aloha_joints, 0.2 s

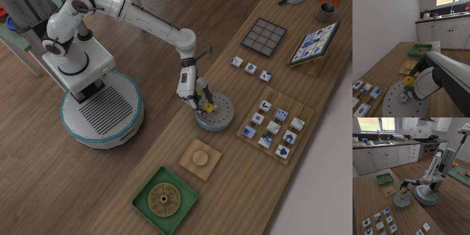R joints -37 36 84 -84 67 145, 773 296 144, 66 18 -73, 27 -96 1, 22, tips 21 36 176, 22 95 178, 9 64 89, -15 61 80, -31 59 72. Torso joints 418. Camera 1050 -104 1092, -32 25 -91, 68 74 -3
[-0.648, 0.631, 1.460, -1.458, 1.175, 2.527, 0.16, 0.021, 0.036, 0.176, 0.022, 0.095, 0.178, 0.009, 0.064, 0.089, -0.015, 0.061, 0.080, -0.031, 0.059, 0.072, 0.418]

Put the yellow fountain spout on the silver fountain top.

[-0.669, 0.641, 1.412, -1.437, 1.140, 2.470, 0.05, 0.023, 0.054, 0.172, 0.024, 0.078, 0.173, 0.009, 0.064, 0.089, -0.015, 0.062, 0.079, -0.031, 0.059, 0.072, 0.418]
